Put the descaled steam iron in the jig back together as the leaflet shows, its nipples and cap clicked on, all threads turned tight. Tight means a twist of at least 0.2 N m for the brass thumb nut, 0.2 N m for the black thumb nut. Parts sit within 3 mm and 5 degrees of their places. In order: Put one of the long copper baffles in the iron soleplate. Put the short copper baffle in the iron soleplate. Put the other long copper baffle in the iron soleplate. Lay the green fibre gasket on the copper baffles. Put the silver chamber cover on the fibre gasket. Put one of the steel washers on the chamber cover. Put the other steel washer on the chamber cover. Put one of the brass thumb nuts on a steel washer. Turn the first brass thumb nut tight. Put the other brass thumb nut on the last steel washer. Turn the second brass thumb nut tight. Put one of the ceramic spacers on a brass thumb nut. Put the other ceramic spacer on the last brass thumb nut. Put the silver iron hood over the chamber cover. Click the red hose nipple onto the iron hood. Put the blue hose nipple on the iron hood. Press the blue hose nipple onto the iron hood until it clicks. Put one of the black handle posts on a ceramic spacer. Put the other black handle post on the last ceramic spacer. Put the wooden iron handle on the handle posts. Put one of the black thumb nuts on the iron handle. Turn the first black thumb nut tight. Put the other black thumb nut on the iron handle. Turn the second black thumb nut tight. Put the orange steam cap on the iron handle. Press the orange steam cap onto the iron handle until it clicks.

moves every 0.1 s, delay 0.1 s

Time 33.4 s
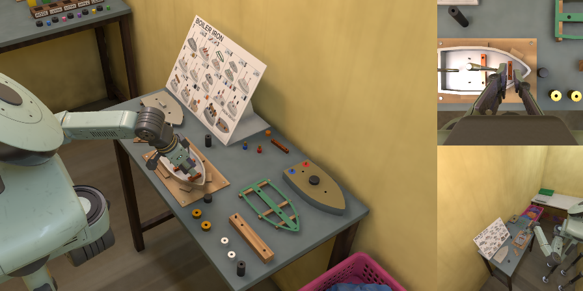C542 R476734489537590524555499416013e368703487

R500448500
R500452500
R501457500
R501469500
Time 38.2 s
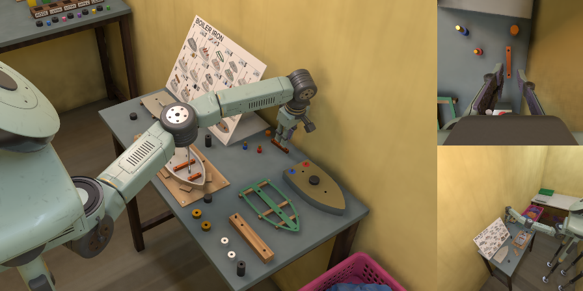C542 R552740527494597522579491561027e471692484

hold
R500510500
R500520500
R500524500
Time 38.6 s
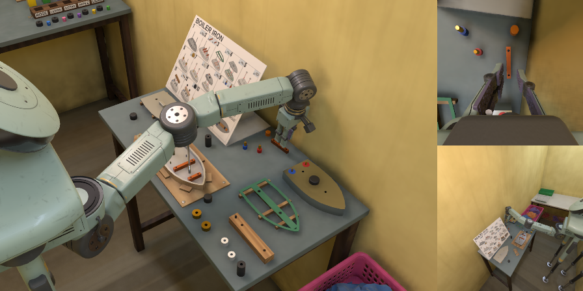C542 R552742527494597522579491561027e470693485

R500519500
R500510500
hold
hold
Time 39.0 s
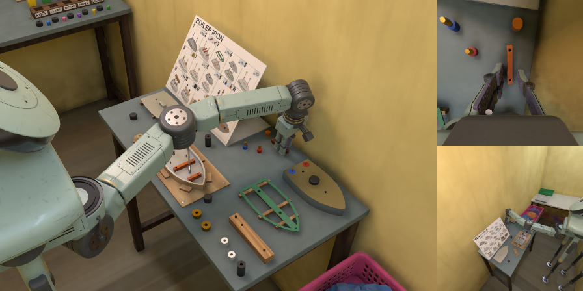C542 R552749527494597522579491561026e470696486

R500500500500500500482
hold
hold
hold
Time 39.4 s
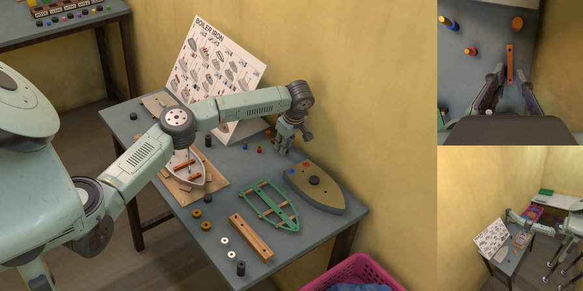C542 R552749527494597522579491561019e470696486

hold
hold
hold
R500500500500500500497
hold
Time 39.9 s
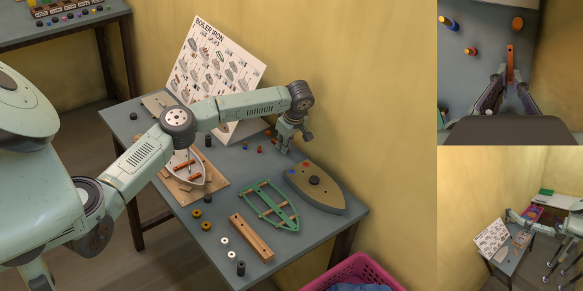C542 R552749527494597522579491561010e470696486

hold
hold
hold
R499492500500499500500
R498484499500497500500
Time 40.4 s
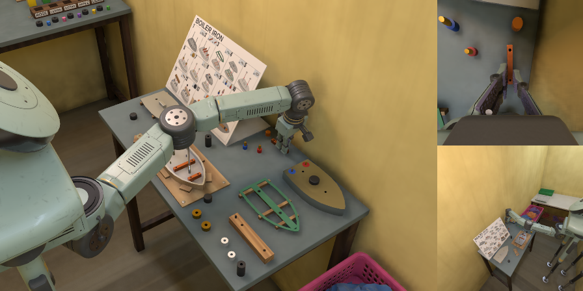C542 R552749527494597522579491561010e470696486

R490477498499491501500
R480474496499484501500
R465474495499477501500
R453475493499474501500
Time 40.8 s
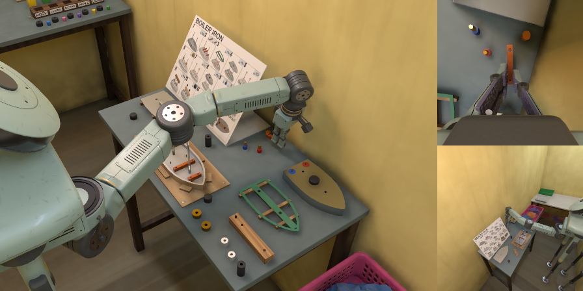C542 R546739526490597520568492573010e468691486

R446479492499473501500
R444483491498474501500
R443487491498474501500e449484514
R442489491498474501500
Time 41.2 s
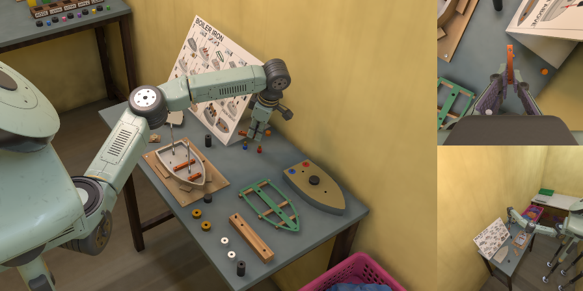C542 R524731523483598514537494593010e450685493

R440491490498473501500
R440493490498473500500
R440496491498473500500
R440499491497473500500
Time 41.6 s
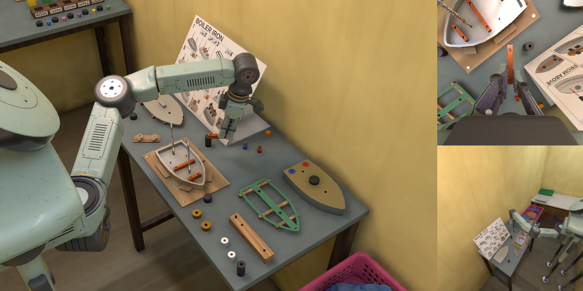C542 R500728519480598505500495600010e428679497

R443503491497473500500
R445507491497472500500
R454513492498474500500
R466517494498478500500
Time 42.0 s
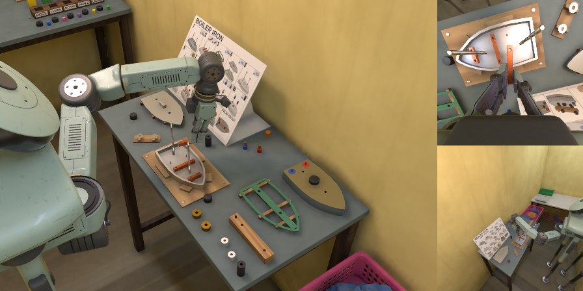C542 R477730516481598495463498593010e405678497

R480517496498485500500
R490515498499490500500
R497508500499495500500
R499503500
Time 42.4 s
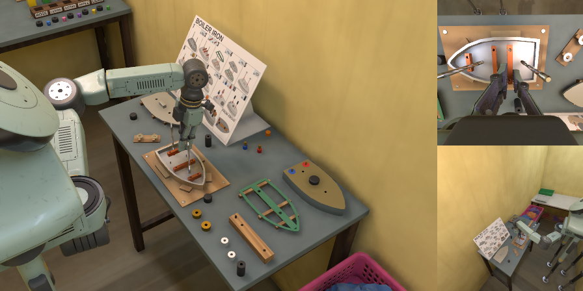C542 R470736515483598489445499583010e394680495

hold
hold
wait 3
R500507499500501501500
R500513499
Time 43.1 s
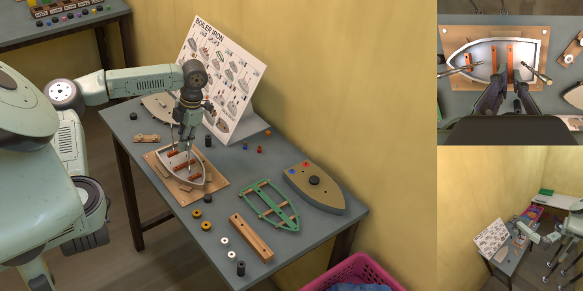C542 R470737515483598489445500583010e394680495

R500516499500501501500
R500513500500501501500
R500511500
R500509500
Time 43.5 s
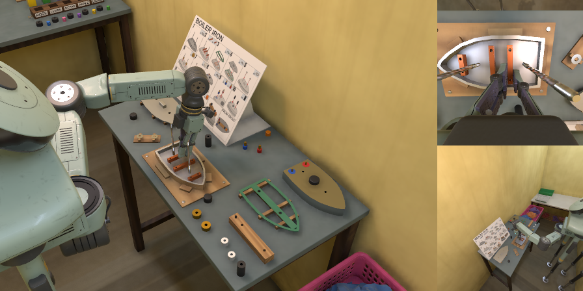C542 R470743514481598489446499584010e395682496

hold
hold
hold
R500500500500500500504
hold
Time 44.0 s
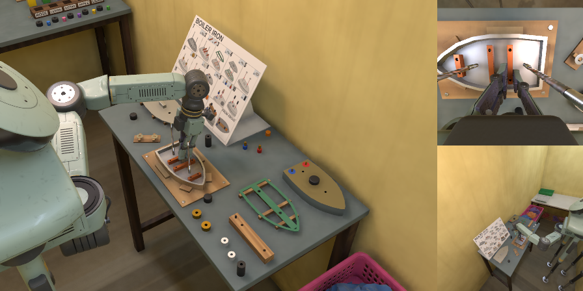C542 R470744514481598489446499584010e395683496

hold
hold
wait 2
R500493499500499500500
R502485498500496499500
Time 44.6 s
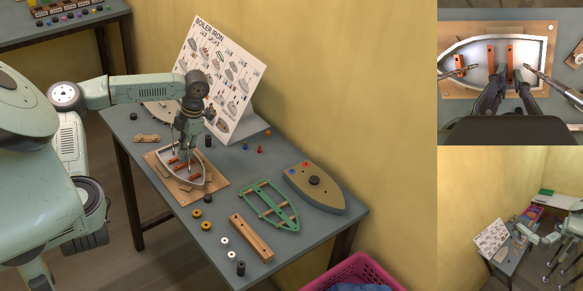C542 R470744514481598489446499584014e395683496

R511483492501488498500
R522485485502479498500
R535489476503472497500
R544491471503469497500e522495503
